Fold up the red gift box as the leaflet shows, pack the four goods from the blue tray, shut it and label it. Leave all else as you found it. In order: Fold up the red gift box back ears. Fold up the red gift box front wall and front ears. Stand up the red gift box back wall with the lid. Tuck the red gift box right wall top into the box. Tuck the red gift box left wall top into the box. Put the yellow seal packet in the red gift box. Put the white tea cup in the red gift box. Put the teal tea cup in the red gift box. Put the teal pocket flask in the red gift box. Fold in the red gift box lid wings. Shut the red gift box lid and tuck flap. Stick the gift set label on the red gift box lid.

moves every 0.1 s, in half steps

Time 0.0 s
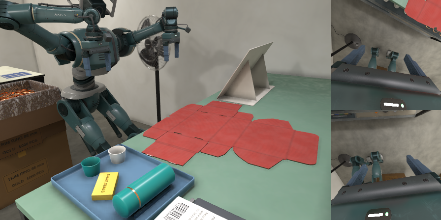C521 R429552494500600500456500410110e355493484 L506551563500600501455501411110e502507637

hold
R500494500 L500494500
R500482500e500482500 L500482500e500482500
R500464500e500464500 L500464500e500464500
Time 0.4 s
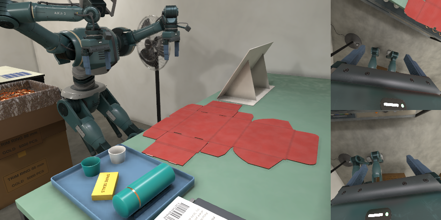C521 R429549494500600500456500410110e355492484 L506548563500600501455501411110e501506637

R500450500e500452500 L500450500e500452500
R500446500e499452502 L500446500e498450499
R500450500e499454502 L500450500e498454499
R500458500e500458500 L500458500e500458500
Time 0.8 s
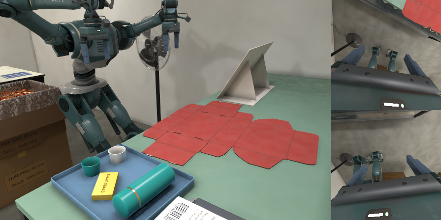C521 R429538494500600500456500410110e355482484 L506537563500600501455501411110e501496637

R500464500e501460498 L500464500e502460501
R500474500e501464496 L500474500e502466501
hold
hold
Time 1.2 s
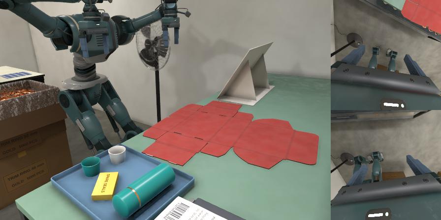C521 R429534494500600500456500410110e355475484 L506533563501600501455501411110e502489637

hold
hold
hold
B501499500
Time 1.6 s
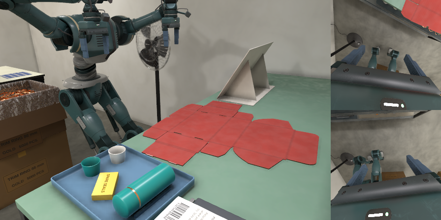C521 R429534494500600500456500410110e355476484 L506533563500600501455501411110e502489637

B504496498
B509492496
B514486494
B520481492
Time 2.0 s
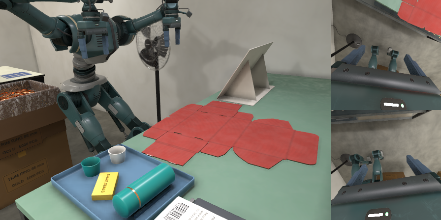C521 R430534488500600500455500411110e355476480 L508533556500600501454501411110e503489632

B525476490
B529471488
B532468486
B535465485
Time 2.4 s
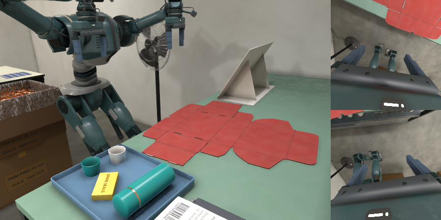C521 R431534470500600500451500413110e356476466 L511533535501600501451501413110e509489613

B537463484
B539462484
B540461483
B540461483
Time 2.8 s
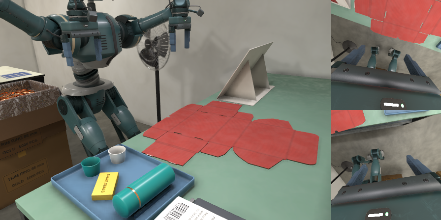C521 R432534447500600500447500415110e357476447 L515533508500600501447501415110e517489586

B539462483
B537463484
B535465485
B532469487
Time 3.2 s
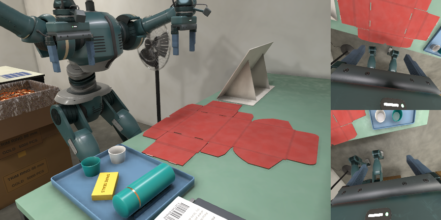C521 R432534425500600500443500418110e357476427 L517533482501600501443501418110e523489559

B528473488
B523477490
B519481492
B514486494
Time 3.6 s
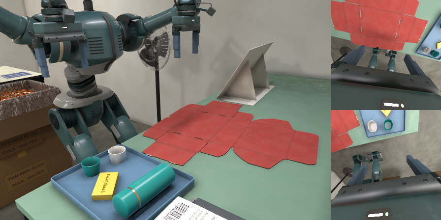C521 R431534411500600500441500419110e356476415 L518533466501600501441501420110e526489541

B509492496
hold
hold
hold
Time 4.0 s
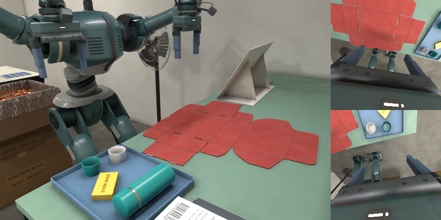C521 R431534410500600500441500419110e356476413 L518533464501600501440501420110e527489538

hold
hold
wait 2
E510504
E535513
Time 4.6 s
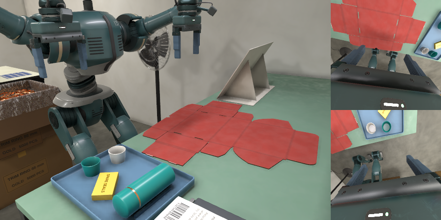C521 R431534410500600500441500419110e356476413 L518533464501600501440501420110e527489538

E569525
E599536
E614542
E608540
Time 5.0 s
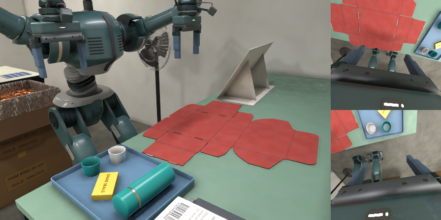C521 R431534410500600500441500419110e356476413 L518533464501600501440501420110e527489538

E582530
hold
hold
hold
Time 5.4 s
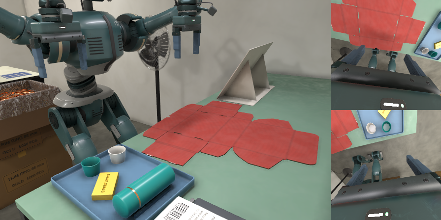C521 R431534410500600500441500419110e356476413 L518533464501600501440501420110e527489538

hold
hold
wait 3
L497502497499498503500
L488504492494496507500
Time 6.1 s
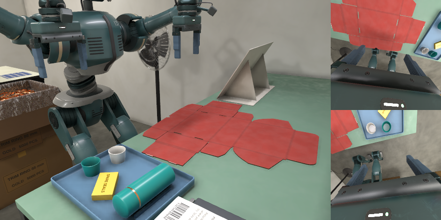C521 R431534410500600500441500419110e356476413 L518533464500600501441500420110e527489538

L479504483490492513500
L471504478488488516500
L461504471485482522500e503508503
L451502467482478530500e506512504
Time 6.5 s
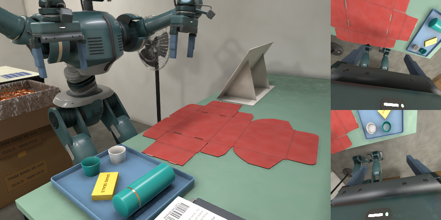C521 R431534410500600500441500419110e356476413 L512534459489599491448487415110e528492538

L444498461481474537500e508520503
L437490456480470544500e510526507
L433480453481464552500e510528507
L430466450483458560500e510530509
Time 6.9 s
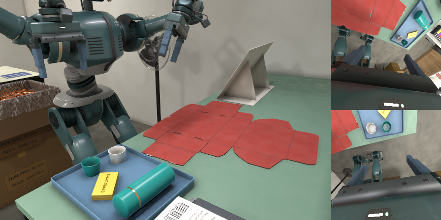C521 R431534410500600500441500419110e356476413 L501533451468591476471466411110e529496539

L430454450484456568500e511534510
L436440449488454577500e511536510
L447426449494450586500
L464414452500448594500
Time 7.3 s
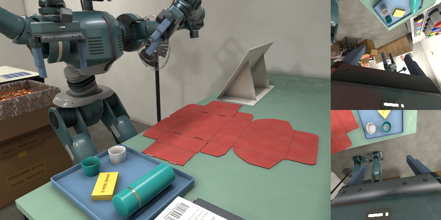C521 R431534410500600500441500419110e356475413 L487522441439564452522455413110e532503541

L481402456505448601500
L504396459509450610500
L530396463514454616500
L556404469517458624500
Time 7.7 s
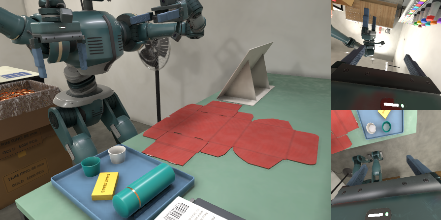C521 R431534410500600500441500419110e356476413 L485502432432516429572496430110e533513544

L584414477519460629500
L606434482521464633500
L622458490522468635500
L627482497520472635500
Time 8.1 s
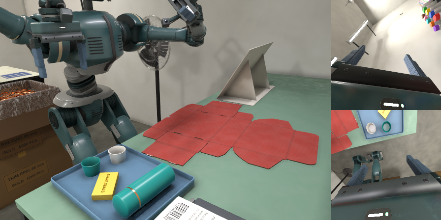C521 R431534410500600500441500419110e356476413 L506485427466473410548577458110e534522548

L622508504519474634500
L611532508516476626500e497540519
L600556515515476620500e496536517
L597578521517472615500
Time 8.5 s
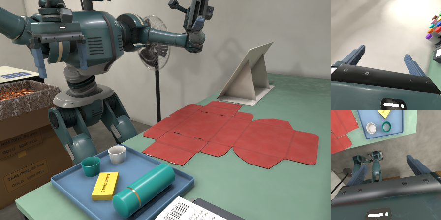C521 R431534410500600500441500419110e356476413 L530491429511473404470591471110e533530552

L599602531523468608500
L602626545527462602500e499516529
L603646562531456596500e500510535
L598656579534452592500e501506537
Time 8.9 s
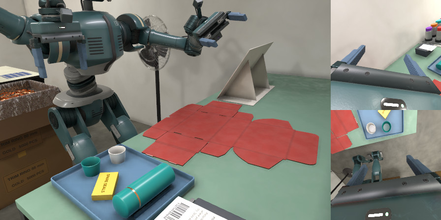C521 R431534410500600500441500419110e356476413 L551516438543512410421553469110e533534558

L582656593535450585500e501500537
L558648603536452578500
L535634609536454572500
L518618612535456565500
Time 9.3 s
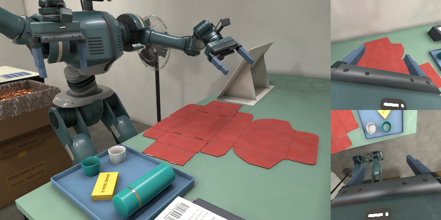C521 R431534410500600500441500419110e356476413 L564546459549559436416514448110e533535566

L504602609533460560500e498496531
L493586604532464554500e499492529
L488568597529468546500e499494527
L484554588527472541500e498496525
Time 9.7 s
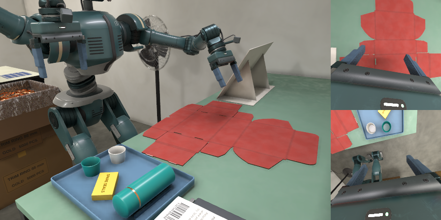C521 R431534410500600500441500419110e356476413 L563565480534587464430497428110e532534573

L483542577524476535500
L485532566519480529500
L487522549516484521500
L491514534511488515500
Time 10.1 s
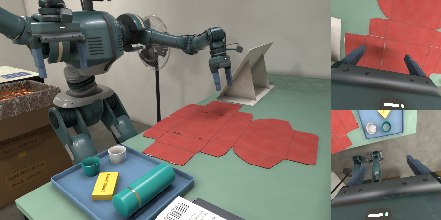C521 R431534410500600500441500419110e356476413 L560572495518597481443495418110e532534577

L494508520506494508500
hold
hold
hold
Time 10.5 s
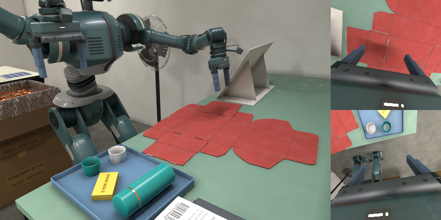C521 R431534410500600500441500419110e356476413 L559573497515598484446495416110e532534577

R485540485499500498460 L513508499500500500460
R467580471498500496460 L523516499500500500460
R461600465500498496460 L529520496502500499460
R463596466498498496500e459600485 L529518496502500499460
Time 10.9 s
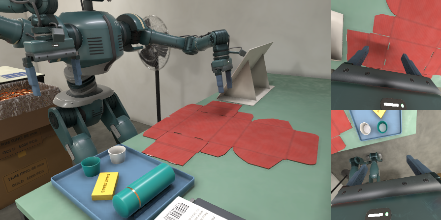C521 R426547405502600500441501419110e350489409 L563576497515598485446495416088e532535576

R467590471497500497500e465550504 L527518497500500500460
R468586472497500497460e470508517 L525518498498500501460
R479584472498500496460e486504508 L525518498500500500460
R501588473498498496460e505534487 L528518499500500500460
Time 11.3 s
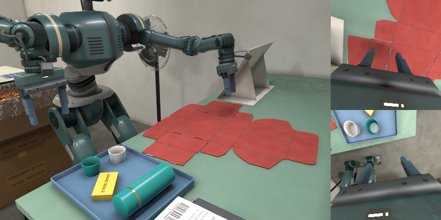C521 R420566400505600498442501419075e344496410 L568580497514598485446495416052e532536574

R527574482498498496460e513584470 L527518497500500500460
R548542494498500496460 L523516499500498500460
R562518501498500496460e542670471 L519512498500500500466
R570512504498500496460e565660478 L519512498
